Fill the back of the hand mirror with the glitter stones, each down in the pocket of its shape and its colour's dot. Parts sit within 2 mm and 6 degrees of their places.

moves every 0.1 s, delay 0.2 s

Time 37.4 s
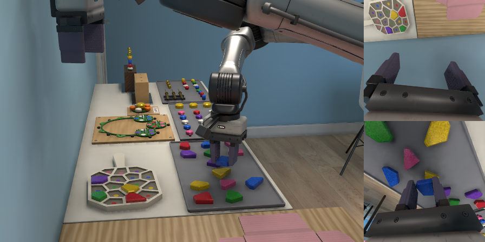C518 R525613522500600500407500538033e552542597 L460538460500600500486500401094e511504397

R441500482500486501500
R441501483500486501500
R440500482500486501500e476501463
R440500482500486501500e475502457
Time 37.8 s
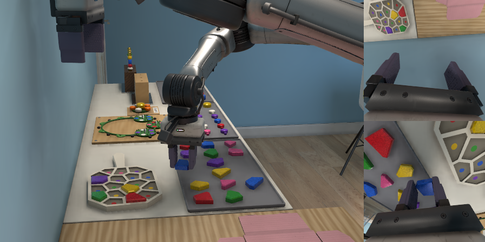C518 R503613515500600500402500520033e540542584 L460538460500600500486500401094e511504397

R440501482500486501500
R441503483500487501500
R443505483500487501500
R451507485501488501500
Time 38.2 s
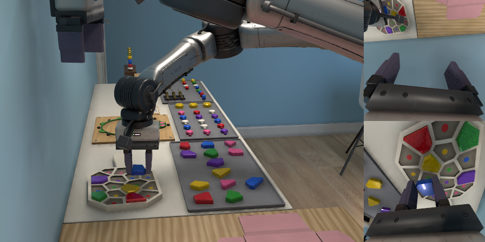C518 R475613507500600500400500497033e530543567 L460538460500600500486500401094e511504397

R462508489501491501500
R478508495500495500500
R492508499
R499506501
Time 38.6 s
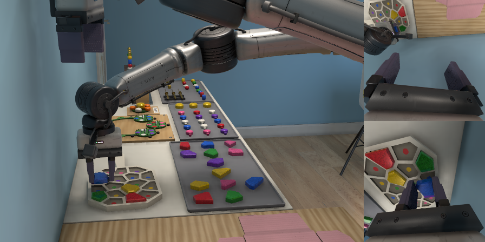C518 R457615502500600500401500483033e524548545 L460538460500600500486500401094e511504397

R500504501
hold
hold
hold
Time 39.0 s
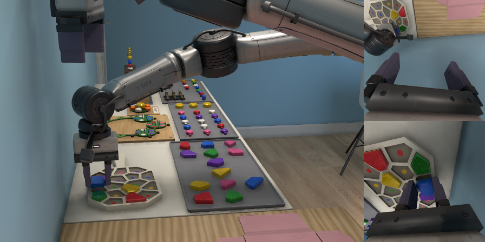C518 R455617501500600500402500482033e523550541 L460538460500600500486500401094e511504397

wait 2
R501503499
R501507499500499500500
R501508499
R500507499
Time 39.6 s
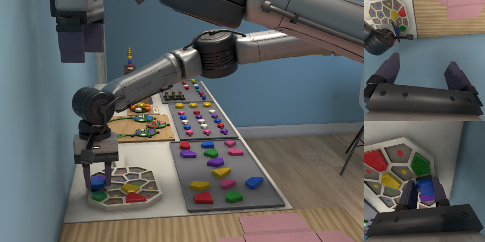C518 R455618501500600500402500482033e523550541 L460538460500600500486500401094e511504397

R500505500
R500503500500500499510
R500503500500500499505
hold
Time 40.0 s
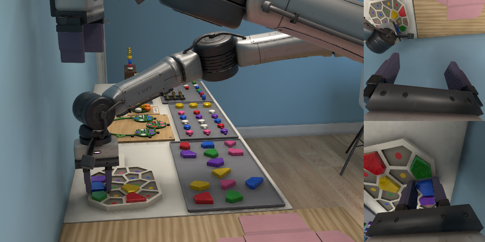C518 R455620501500600500402500481033e524552540 L460538460500600500486500401094e511504397

R500500500
hold
hold
hold
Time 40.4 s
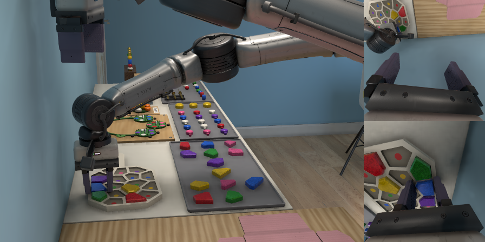C518 R456621501501600500402501481038e524553540 L460538460500600500486500401094e511504397

hold
R500496500
R502491501500500500514
R510488504500499500500
R521488509500497500500
R537490514500494500500
R549493518500492500500
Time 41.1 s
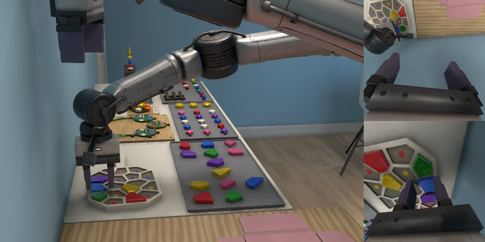C518 R457618501501600500402501481038e524550543 L460538460500600500486500401094e511504397

R556497521500492500500
R558499521500491500500
R558501521500491499500
R558501521500491499500e524491542
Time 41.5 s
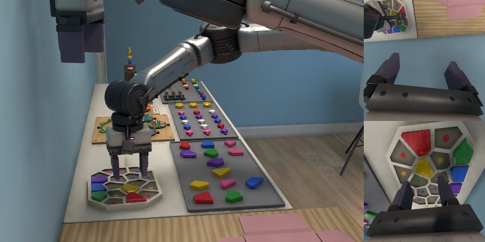C518 R476615508500600500404500471052e530545565 L460538460500600500486500401094e511504397

R558500521500491499500
R558501521500491499500
R557503521500491500500
R556504521500492500500
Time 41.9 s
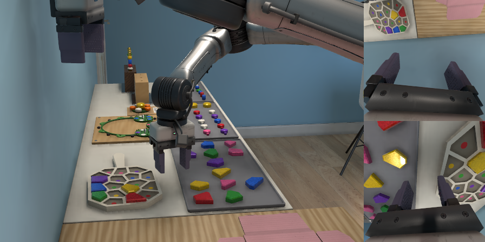C518 R500615517500600500409500458052e540542583 L460538460500600500486500401094e511504397

R548506518500493499500
R536508513500494499500e518501517
R521508507
R508506503
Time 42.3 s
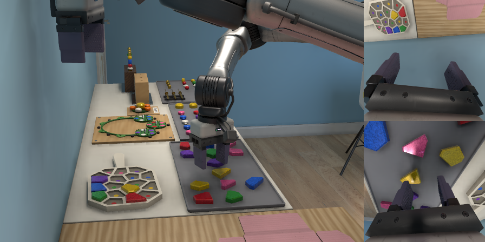C518 R523616525499600500415499448052e552542597 L460538460500600500486500401094e511504397

R501504501
hold
R500501500
hold
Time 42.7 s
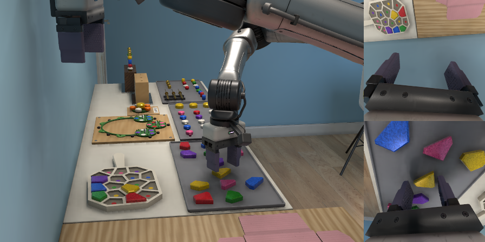C518 R528619527500600500416500445052e554543599 L460538460500600500486500401094e511504397

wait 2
R500505500
R501510500500499500500
R501509500
R500505500500500501486
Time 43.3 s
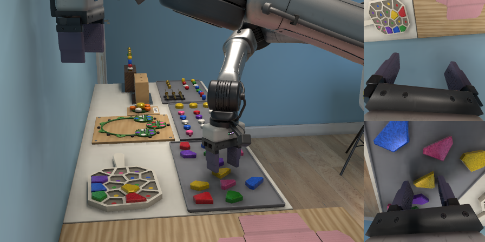C518 R528620527500600500416500446052e554543599 L460538460500600500486500401094e511504397

hold
R500500500500501500500
hold
R500500500
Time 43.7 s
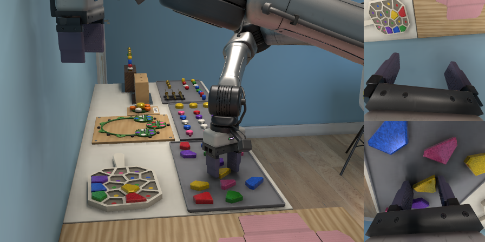C518 R528623527499600500416499445052e554545598 L460538460500600500486500401094e511504397

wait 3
R500500500500500500493
hold
hold
R500494500
R499487499500499500500
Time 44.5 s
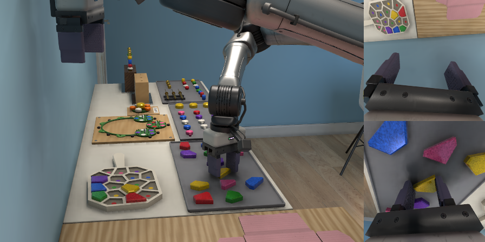C518 R528622527499600500416499446044e554545598 L460538460500600500486500401094e511504397

R491482496500495500500
R481481492500490500500
R467485485500482500500
R456489479500476500500
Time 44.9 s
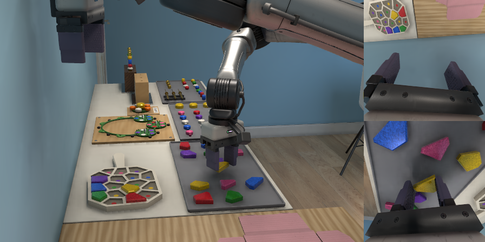C518 R526617526499600500419499442044e554542598 L460538460500600500486500401094e511504397

R450494475500473500500
R449498475500472500500e470495464
R449502476500472500500
R451504478500473501500
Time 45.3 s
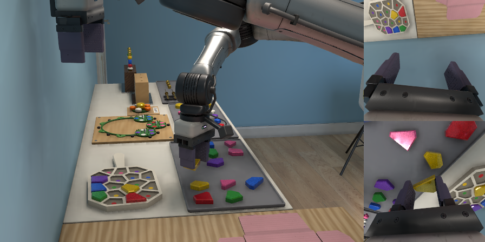C518 R508613518500600500444500417044e544539588 L460538460500600500486500401094e511504397

R459506481500477501500
R469508485500483501500
R482508492500490500500
R493507497500496500500
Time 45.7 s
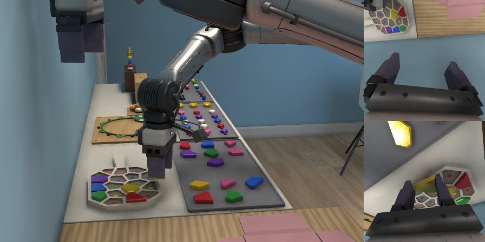C518 R489615509500600500476500403044e533540573 L460538460500600500486500401094e511504397

R499504500
R500503501
hold
hold
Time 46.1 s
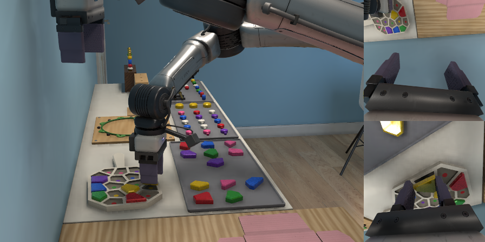C518 R485617507500600500482500402044e531542569 L460538460500600500486500401094e511504397

R500500500
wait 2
R500504500
R500507500499499500500
R500508500
R500506500
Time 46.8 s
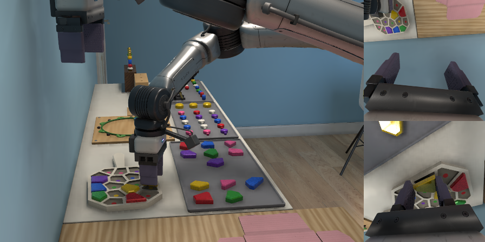C518 R485619507500600500482500402044e531543569 L460538460500600500486500401094e511504397

R500505500
R500503500500500501510
R500502500500500500505
R500501500500500500500
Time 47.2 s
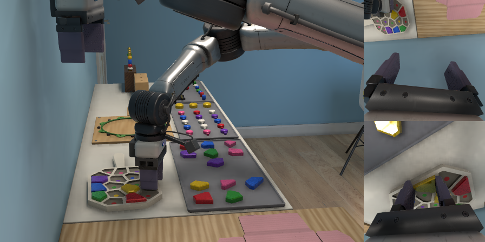C518 R485621507500600499483499401044e531545569 L460538460500600500486500401094e511504397

hold
hold
hold
hold
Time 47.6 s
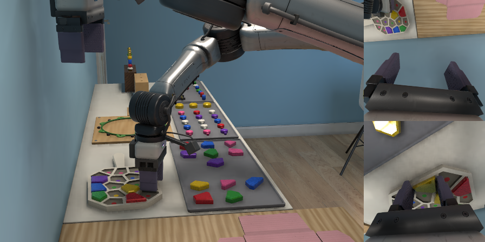C518 R485621507499600499483499401049e531545569 L460538460500600500486500401094e511504397

hold
R500496500
R501491502500500500492
R505487511500499500500
R509487523500498500500
R516490539500497500500
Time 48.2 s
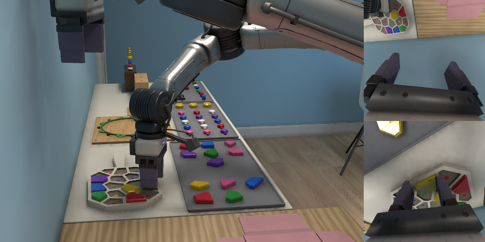C518 R486619508499600499483499401049e531544569 L460538460500600500486500401094e511504397

R522493552500496500500
R525497559501495499500e533490545
R526500560501494499500e537490544
R525502559500494500500
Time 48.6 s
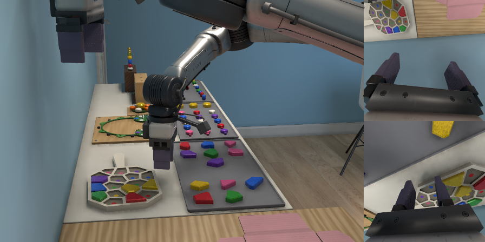C518 R492615523499600499487499401041e540540583 L460538460500600500486500401094e511504397

R525505558500495500500
R521506550501496500500
R516507538501497499500
R508507521500498499500
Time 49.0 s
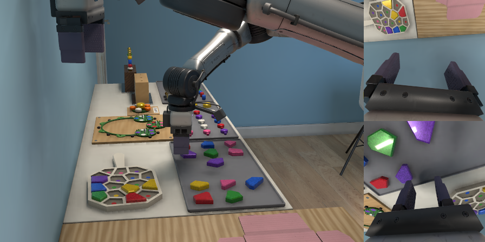C518 R504616551499600499496499400041e557538601 L461538460500600500486500401094e511504397

R503506508
R500504501
R500502500
R500501500
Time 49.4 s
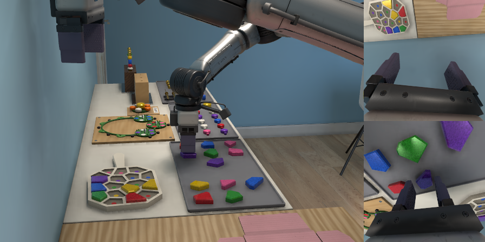C518 R507619558500600500499500400041e564539606 L460538460500600500486500401094e511504397

hold
hold
R500505500501499500500
R501510501
R501509501500499500500
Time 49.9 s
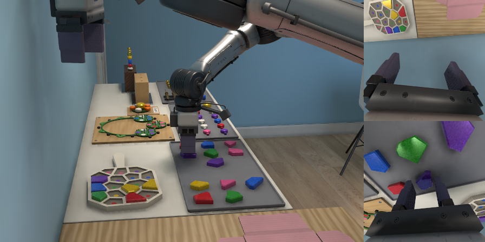C518 R507619558500600500499500400041e564539606 L460538460500600500486500401094e511504397

R500504501500499500486
hold
R500501500500499500500
hold
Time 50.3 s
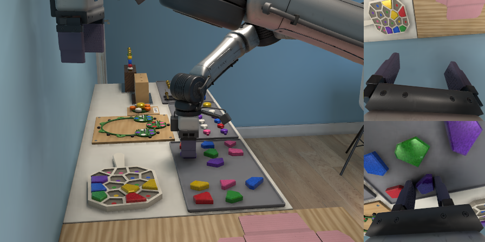C518 R507622559500600500500500400041e564541606 L460538460500600500486500401094e511504397

hold
hold
R501501500500500500492
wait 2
R500494500
R499487498
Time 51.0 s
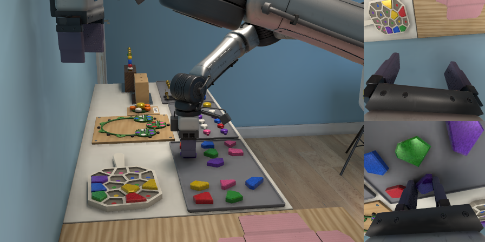C518 R507622559500600500501500400033e564541606 L460538460500600500486500401094e511504397

R491482491500501500500e492490495
R481481482500503500500e481490487
R466484468500505500500e467495475
R456489457500507500500e456499463
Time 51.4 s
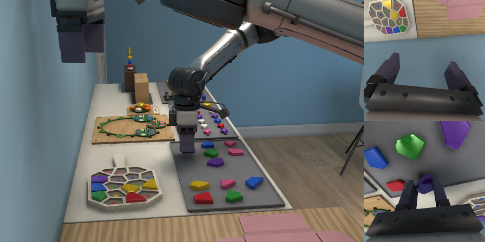C518 R505617556500600500500500400033e563538606 L461538460500600500486500401094e511504397

R451494451500508501500e453502455 Le499502501
R450498450500508501500e457505451
R451502450500507501500e459509446
R452505451500507501500e463512443
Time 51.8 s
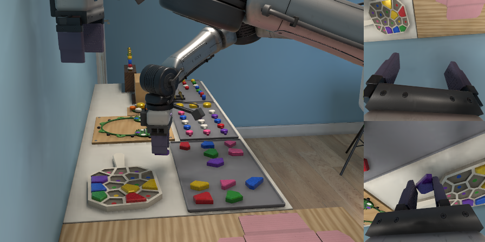C518 R487613539500600500490500401033e546537592 L460538460500600500486500401094e511505397

R459508459500506500500e472513448
R469507469499505500500
R481507483
R493507494500501501500
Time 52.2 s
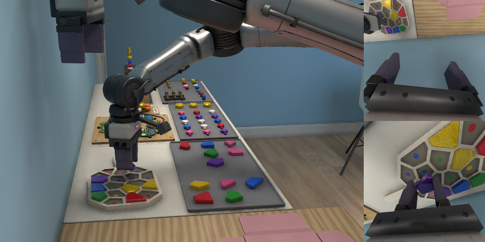C518 R468615520501600500480500402033e531542568 L460538460500600500486500401094e511505397

R499506501
hold
hold
R500500500
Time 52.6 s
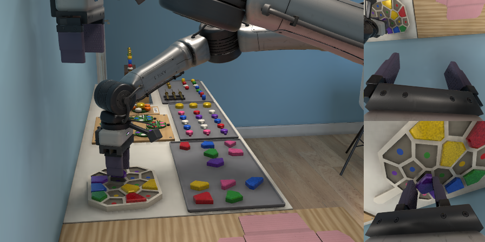C518 R465617517500600500478500402033e528544562 L460538460500600500486500401094e511504397

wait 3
R500504500
R500507500499500500500
R500508500
R500506501
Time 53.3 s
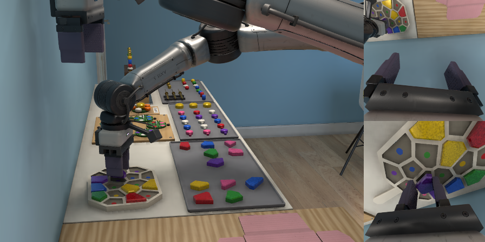C518 R465618517500600500479500402033e528545561 L460538460500600500486500401094e511504397

R500505501
R500503500500500500510
R500502500500500500505
R500501500
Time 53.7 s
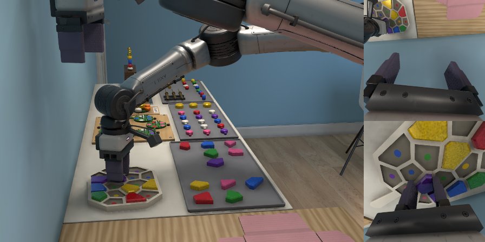C518 R465621517500600499479499402033e528547561 L460538460500600500486500401094e511504397

hold
hold
hold
hold
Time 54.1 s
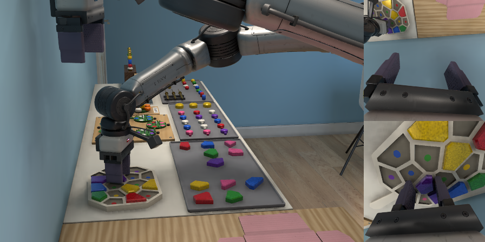C518 R465621517500600499479499402042e528547561 L460538460500600500486500401094e511504397

hold
R500496500
R502491501500499500503
R510488504500496500500
R521488509500491500500
R536490517500483500500
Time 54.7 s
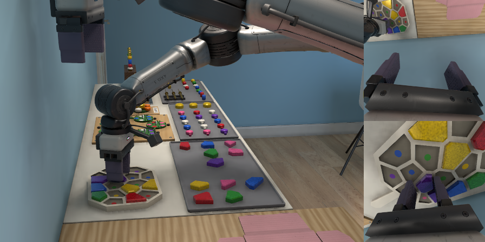C518 R465619517500600499479499402038e528546562 L460538460500600500486500401094e511504397

R549493522500477500500
R555497525500475499500
R556499525500474500500
R557501525500474500500e532490541
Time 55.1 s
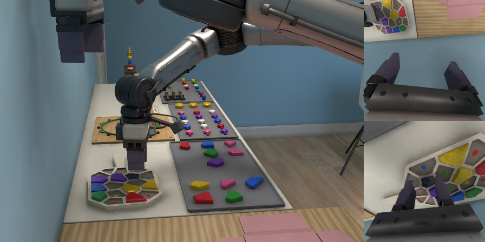C518 R479615523499600499501499400041e535541576 L460538460500600500486500401094e511504397

R558501525501474500500
R557502525501473499500
R555504524500474499500
R547507520500478499500
